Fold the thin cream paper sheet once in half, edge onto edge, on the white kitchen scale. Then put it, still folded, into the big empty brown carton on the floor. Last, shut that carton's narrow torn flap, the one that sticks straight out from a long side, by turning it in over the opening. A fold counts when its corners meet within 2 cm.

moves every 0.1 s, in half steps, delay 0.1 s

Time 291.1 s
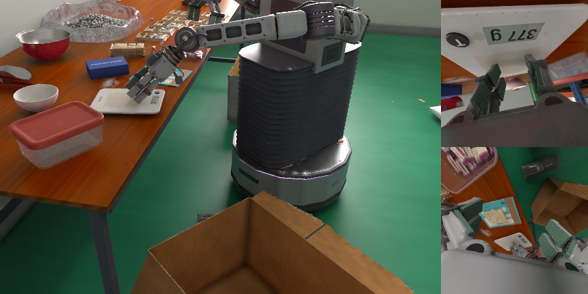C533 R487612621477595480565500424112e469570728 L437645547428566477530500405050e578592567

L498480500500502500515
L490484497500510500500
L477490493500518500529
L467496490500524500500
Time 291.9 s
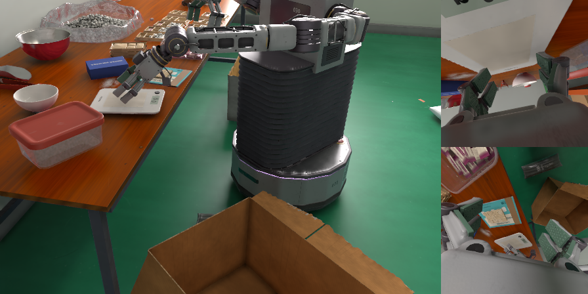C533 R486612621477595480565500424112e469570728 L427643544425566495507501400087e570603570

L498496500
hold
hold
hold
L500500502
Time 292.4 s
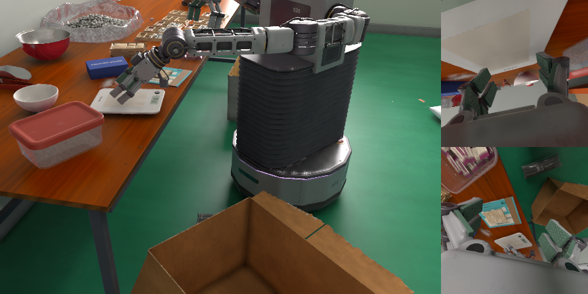C533 R487612621477595480565500424112e469570728 L426643544425566497504500400087e568606571

L500506502500502500500
L500514504
L500516502
L500512502
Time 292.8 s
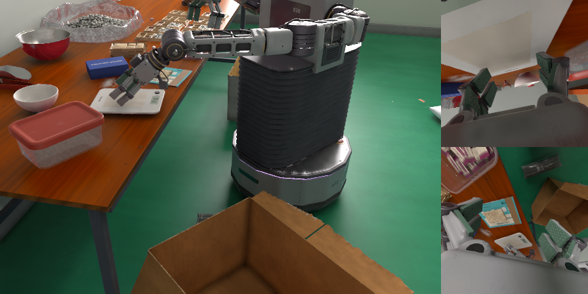C533 R486612621477595480565500424112e469570728 L426645544425566497504500400087e567607572

L500508502500502500500
hold
hold
R502498500
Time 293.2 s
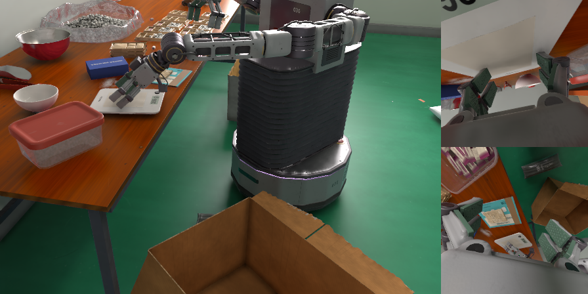C533 R487612621477595480565500424112e469570728 L425647544425566498503500400088e566609572

hold
L504504502498500500492
hold
L506502501500500500483
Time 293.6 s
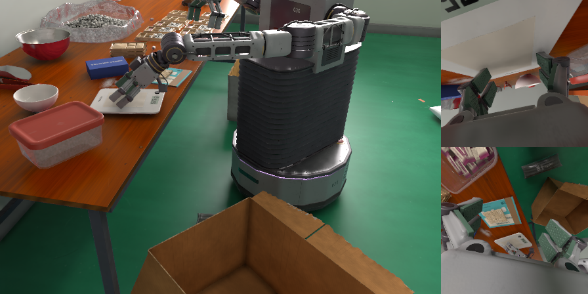C533 R487612621477595480565500424112e469570728 L425647544424565498503500400087e567609572

L508504499
L506504501498500498490
L506504501
L506506501500500498490
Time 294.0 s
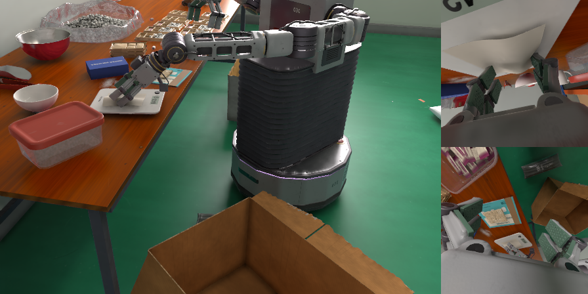C533 R487612621477595480565500424112e469570728 L426646544424565498503500400064e568608571

L506504499500500498490
L506504499498500498490
L506504501498500498490
hold
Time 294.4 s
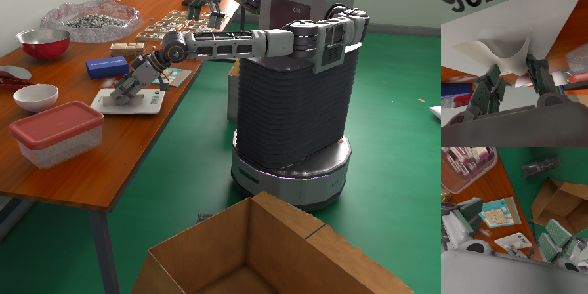C533 R487612621477595480565500424112e469570728 L427645544424565498503501400047e568608571

hold
L504504500498500498492
L504502500
L504496498498500500492
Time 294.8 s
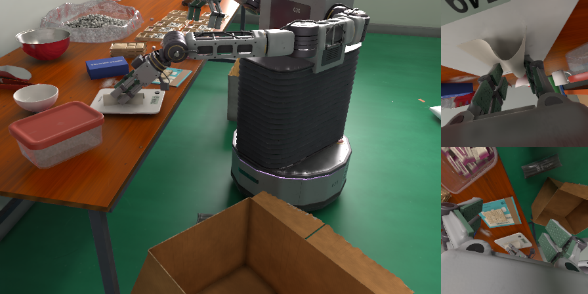C533 R487612621477595480565500424112e469570728 L427645544424566498503501400037e568608571

L504488500
L504478500500500500493
L504470502
L504472502500500500494
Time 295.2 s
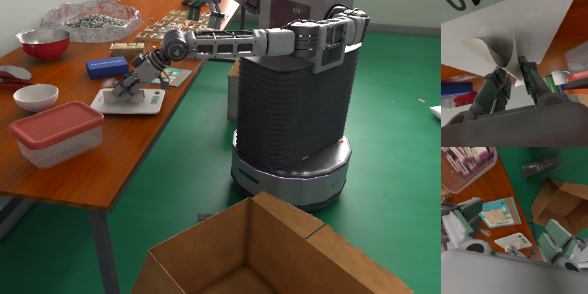C533 R487612621477595480565500424112e469570728 L427644544425566498503500400023e569607571

L502478504
L502482502
L502488502
L502492502498500500513
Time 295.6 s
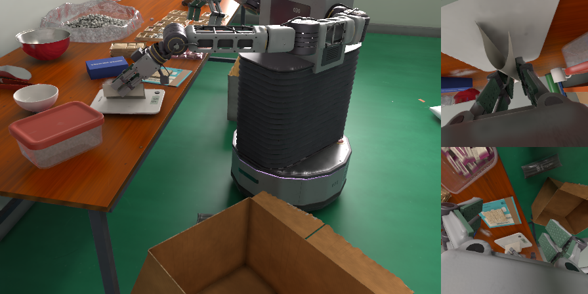C533 R487612621477595480565500424112e469570728 L427639544425566498503500400017e568605571

hold
L502500504500500500531
L502504502
L502508502500500500540
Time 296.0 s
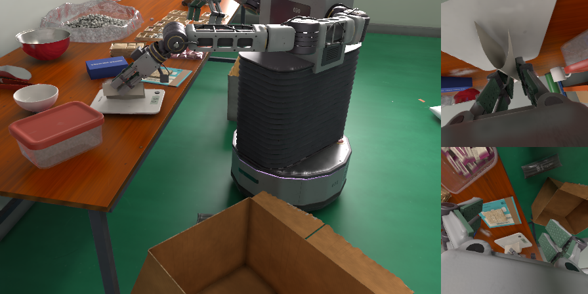C533 R487612621477595480565500424112e469570728 L427639544425566498503500400017e568605571

L500508502500500500540
L498510502500500500540
L494510501500500500540
L494510501500500500540
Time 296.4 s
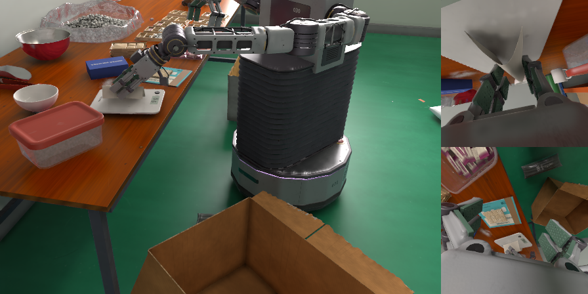C533 R487612621477595480565500424112e469570728 L426641544425566498503500400047e568606572

L492510501500500500540
L490508501500500500532
L494504503
L500500502
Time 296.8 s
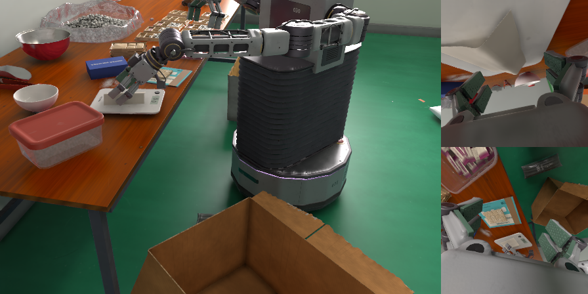C533 R487612621477595480565500424112e469570728 L424644544425566498502500400112e564608575

hold
hold
hold
L499500512498496500500
L494506521498494500500
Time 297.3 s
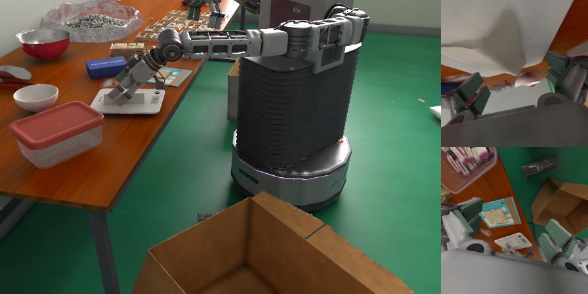C533 R487612621477595480565500424112e469570728 L424645544425566498503500400112e563609575

L489508525500492502500
L491510523500492500500
L496512517
L503512508500498500490
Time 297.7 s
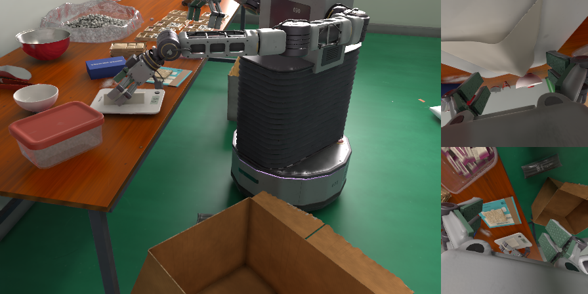C533 R487612621477595480565500424112e469570728 L421647548425566494508500400112e563608576

L508506501
L510498501500500500480
L510498501
L508502501500502500487
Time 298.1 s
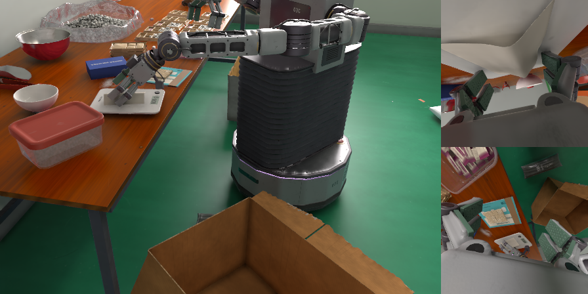C533 R487612621477595480565500424112e469570728 L422647549425566493509500400095e564608575

L508502501
L508502501500500498490
L508500503496500498490
L509498505492500499490
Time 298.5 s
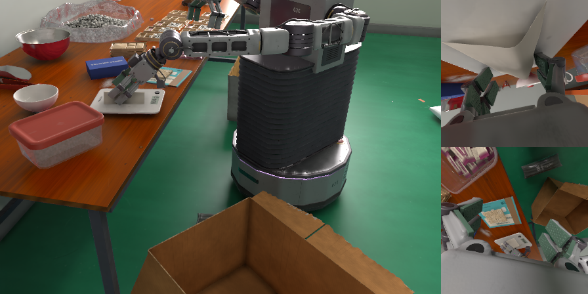C533 R487612621477595480565500424112e469570728 L423646549425566494508500400078e565607574

L508496501490500499490
L508494499488500497490
L506496499488500497490e497488506
L506496501488500497490
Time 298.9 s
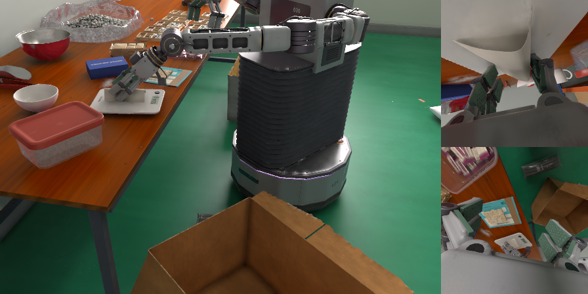C533 R487612621477595480565500424112e469570728 L424645550425565490508494401059e567605572

L506498499492500499490
L504498500496500500490
hold
L502500498498500500490
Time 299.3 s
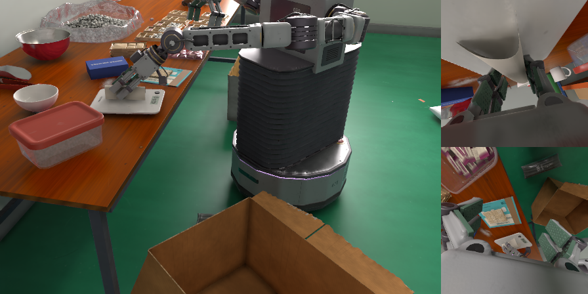C533 R487612621477595480565500424112e469570728 L424645550425565487508489401040e567603572

L502500498498500498490
L502500500500500498490
L502498500500500500490
L504498500498500500490
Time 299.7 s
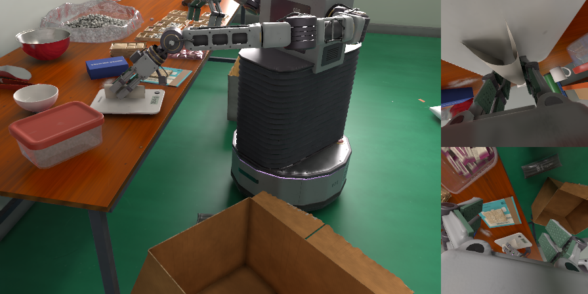C533 R487612621477595480565500424112e469570728 L424645550426566487508489401030e567603573

L504498500498500500495
hold
hold
L502496502500500500492
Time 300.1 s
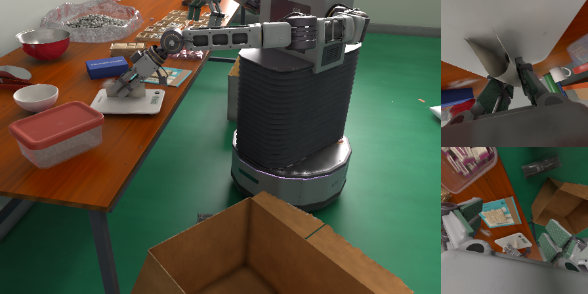C533 R487612621477595480565500424112e469570728 L424645550426566486508488401016e567603573

L500496502500500500492
hold
L502496502500500502495
hold
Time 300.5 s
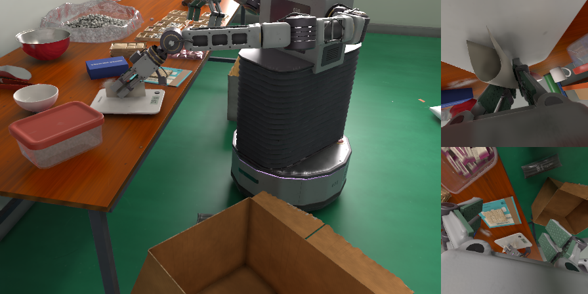C533 R487612621477595480565500424112e469570728 L424645550426566486508489401006e567603573

hold
hold
hold
L502496502502500500500
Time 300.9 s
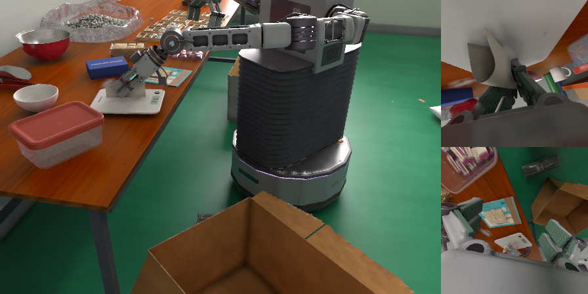C533 R487612621477595480565500424112e469570728 L424645550425565486508489401002e567603573

L502494500514500500500
L502496502528500503500
L504498502537500504500
L502496504539500504500
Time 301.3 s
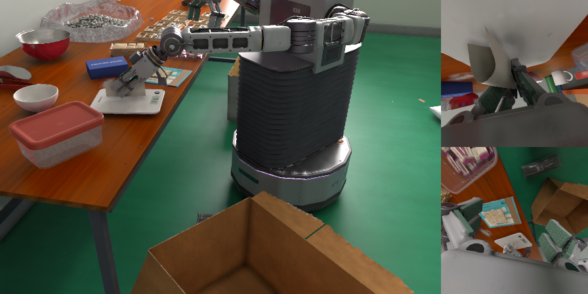C533 R487612621477595480565500424112e469570728 L424645550425566495508503400002e567605573

L502496504539500504500
L503496506537500504518
L504492504531500505500
L506488501523500503537
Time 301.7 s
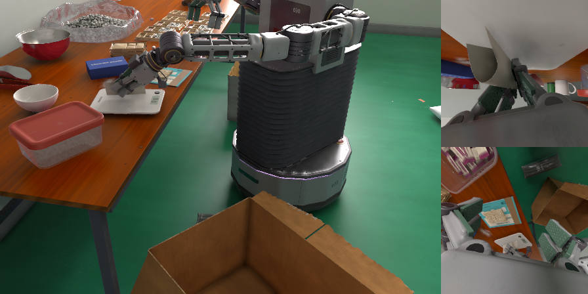C533 R487612621477595480565500424112e469570728 L424645551423563513508530405008e565612574

L506484497508500501500
L504482496496500498525
L504478496484500498500
L504476496476500499517
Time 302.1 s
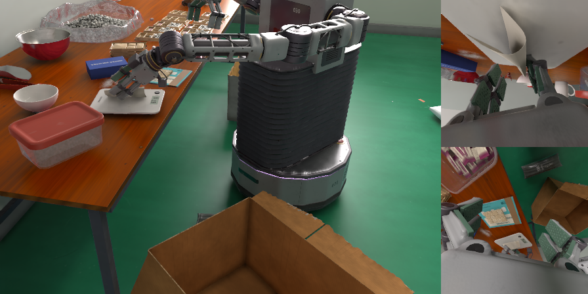C533 R487612621477595480565500424112e469570728 L424642550423562516508534406056e564612575

L507474493470500497500e506468499
L509472491468500498500
L513474490470500497500
L515480492476500499500
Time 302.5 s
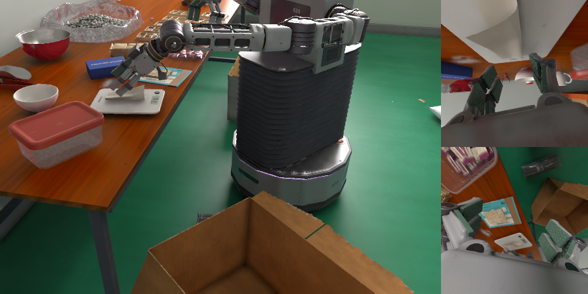C533 R487612621477595480565500424112e469570728 L425637548424565502508512401065e566606573

L515486492482500498500
L515492494488500499500
hold
hold
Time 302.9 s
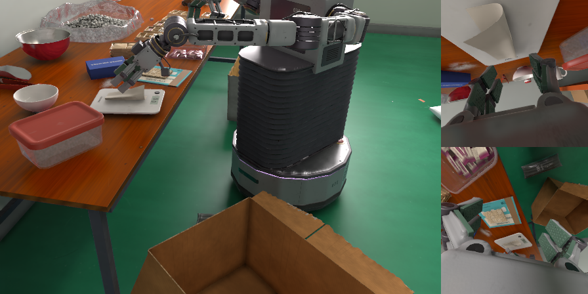C533 R487612621477595480565500424112e469570728 L428635546425565494508500400065e570601571

hold
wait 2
L506498501500500500490
L510500499500502500471
L514502498500504500500
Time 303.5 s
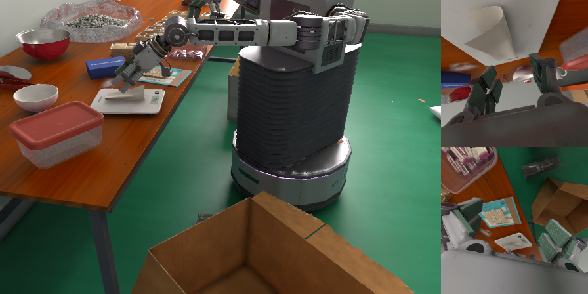C533 R487612621477595480565500424112e469570728 L428635546425566494508500400063e570601570

L518506500500506500460
L518506500500508500500
L518506498500508500479
L516508500500508500500
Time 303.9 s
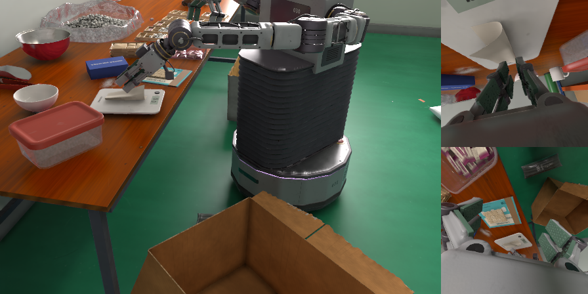C533 R487612621477595480565500424112e469570728 L431637546425566498503500400015e573602567

L516512496
L512518497500504500500
L506522495
L503520494
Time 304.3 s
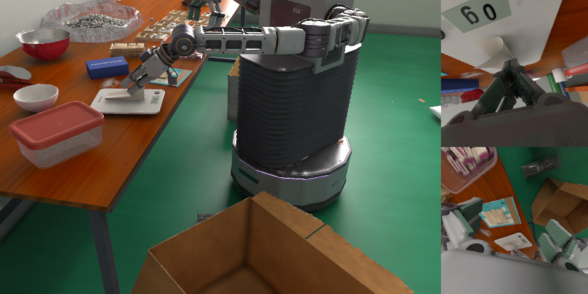C533 R487612621477595480565500424112e469570728 L433641545425566500500500400000e576605565

L501516494
L504514496
L502510498
L502502500
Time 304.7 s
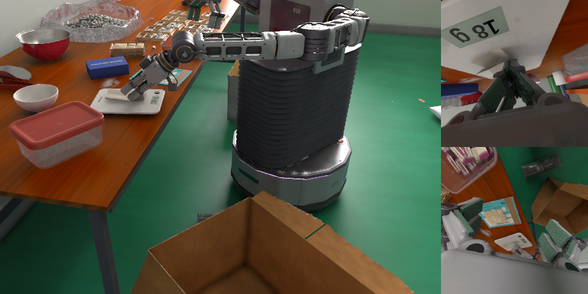C533 R487612621477595480565500424112e469570728 L433645543425566501499500400000e576607565

hold
hold
hold
L502488502
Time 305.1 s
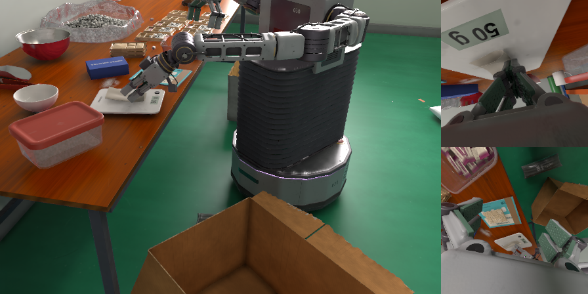C533 R487612621477595480565500424112e469570728 L433646543425566501499500400000e576608565

L506478503
L517468508e509480495
L526464513
L530472513
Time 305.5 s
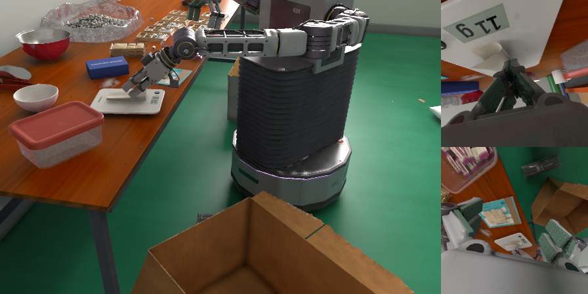C533 R487612621477595480565500424112e469570728 L435641544425566500500500400000e577605564

L527486511
L517494506
hold
hold
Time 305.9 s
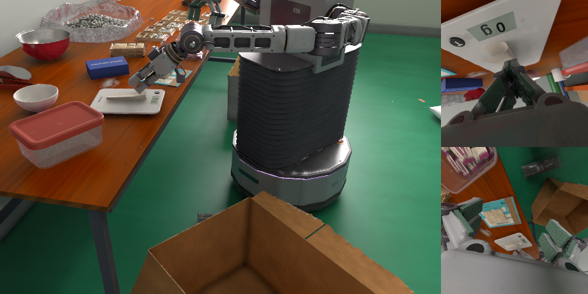C533 R487612621477595480565500424112e469570728 L440639546425566500500500400000e583602561

hold
hold
L504500504
L507506505
L508512501
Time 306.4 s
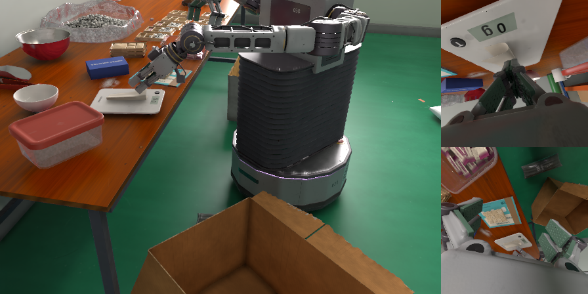C533 R487612621477595480565500424112e469570728 L440639546425566501499500400000e583602561

L508516499
L506518497
L502518496
L502514496
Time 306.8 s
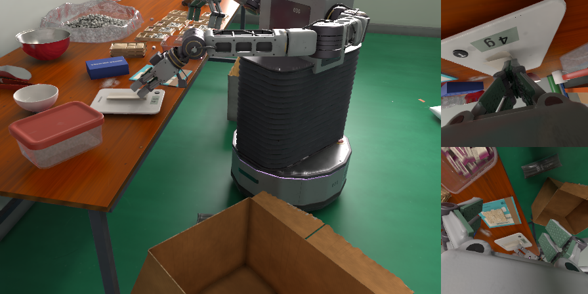C533 R487612621477595480565500424112e469570728 L441643545425566501499500400000e584604560

L502510498
L502502500
hold
hold
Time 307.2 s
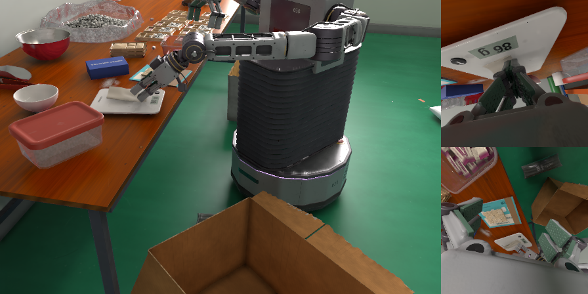C533 R487612621477595480565500424112e469570728 L441646545425566501499500400000e584605560

hold
L500488502
L500478504
L493466507
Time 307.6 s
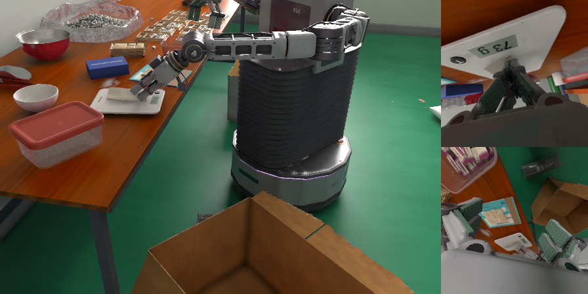C533 R487612621477595480565500424112e469570728 L441645545425566501499500400000e584605560

L487462510500500500522
L481472512
L479488510498500500540
L477498511500500500528e468498522
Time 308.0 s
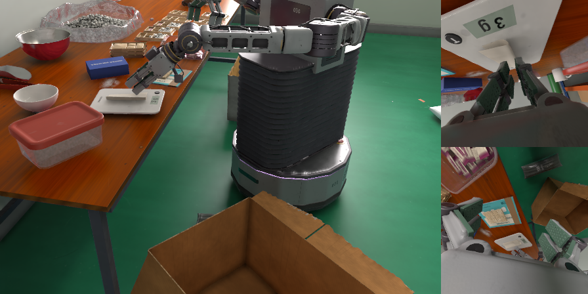C533 R487612621477595480565500424112e469570728 L437639546425566501499500400024e581603562

L477498509500500500528e466502522
L477496511
L479496510500500500521
L483498508
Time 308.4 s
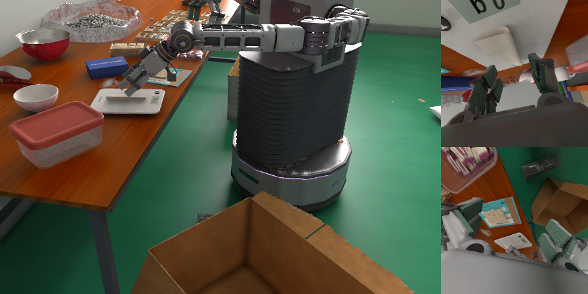C533 R487612621477595480565500424112e469570728 L432639548425566501499500400064e575603566

L489496507
L496496504
hold
hold
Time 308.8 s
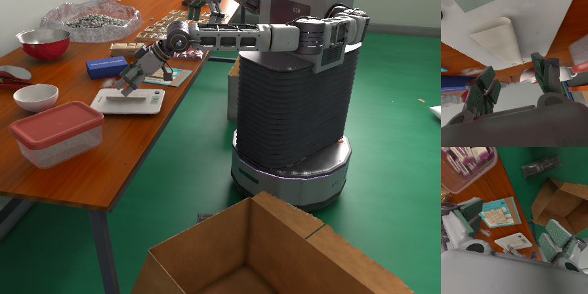C533 R487612621477595480565500424112e469570728 L430639549425566501499500400072e572604568

L498502504
L493510507
L491518509
L493520507
L497518508
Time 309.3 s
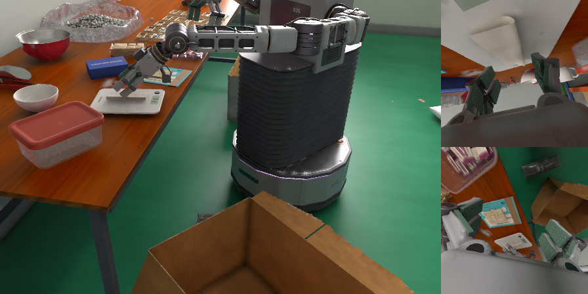C533 R487612621477595480565500424112e469570728 L428642550425566501499500400072e571605569

L499512512
L502504522
L503500530
L502496536
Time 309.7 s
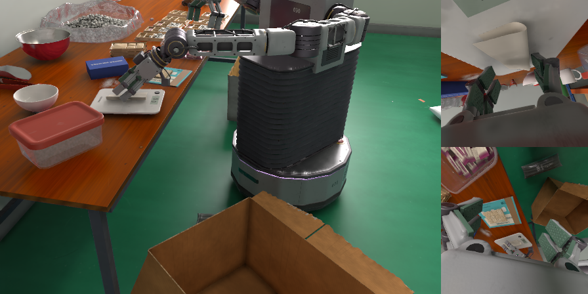C533 R487612621477595480565500424112e469570728 L427645552425566501499500400072e570607569

L502498538498500500500
L502500538492500501500e498482504
L502502536484500500494
L504502532478500500500
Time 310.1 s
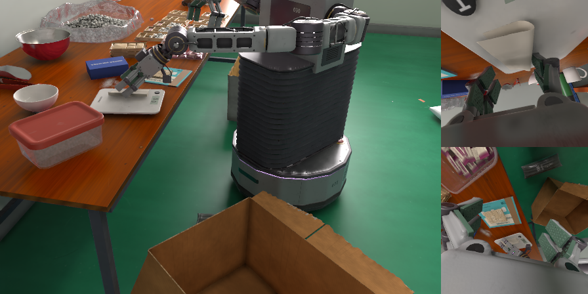C533 R487612621477595480565500424112e469570728 L427646560425566499499498400072e571603569

L505502528476500501485
L506498517484500500500
L503494512494500499492
L503494508
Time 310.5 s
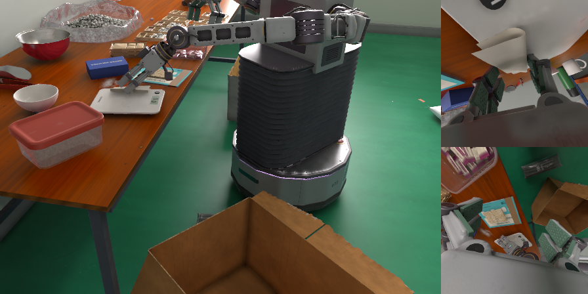C533 R487612621477595480565500424112e469570728 L428646565424565489499483401056e572597570

L503494510500500500495
L505494508
L505492506500500500497
hold
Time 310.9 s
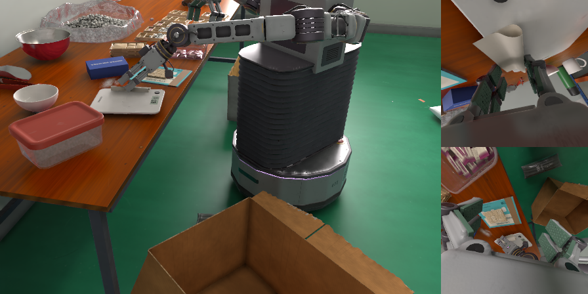C533 R487612621477595480565500424112e469570728 L428646567425565489500482402046e572596570

L502492502
L502488502
L502480502
L502474500
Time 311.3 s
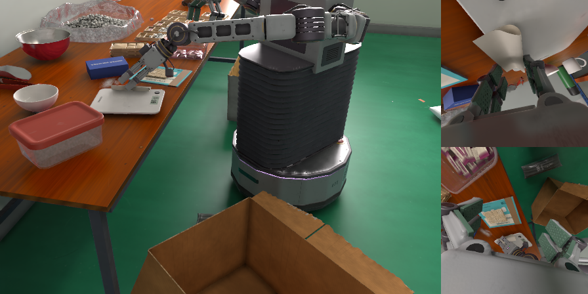C533 R487612621477595480565500424112e469570728 L428644567425565489500483402043e572596570

L504470496
L505472493
L507478493
L506486495
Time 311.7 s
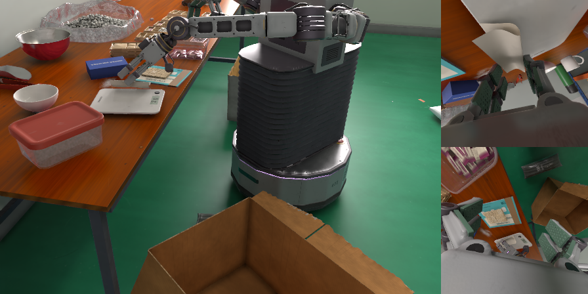C533 R487612621477595480565500424112e469570728 L428639566425565489500483402043e573595570

hold
hold
hold
hold
L502490502e495494507
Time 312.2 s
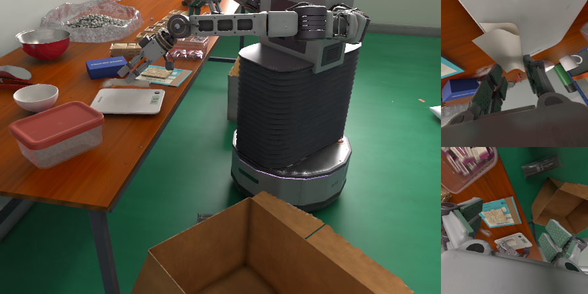C533 R487612621477595480565500424112e469570728 L429638566425565489500483402043e573594570

L506482499e496492504
L517472494498500498500
L533472486498502496500
L553474474495504492500
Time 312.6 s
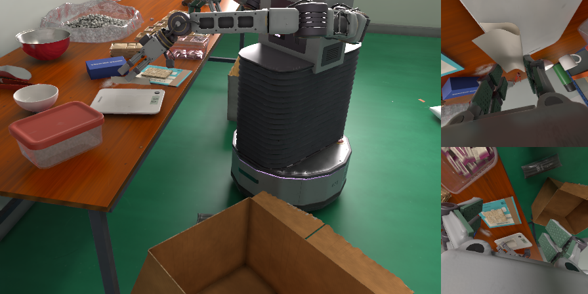C533 R487612621477595480565500424112e469570728 L430636565425565489499482402043e574592570

L572482464495506491500
L590488456493506489500e566486464
L599496451492506487500
L603498448492508485500
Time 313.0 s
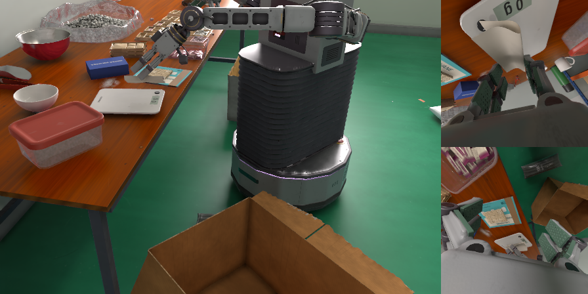C533 R487612621477595480565500424112e469570728 L444632558429569488495478403043e586589563

L603500448492508485500e575500469
L603500448490508485500e574498476
L603500450490508485500e572504478
L601506450492506483500e568508482
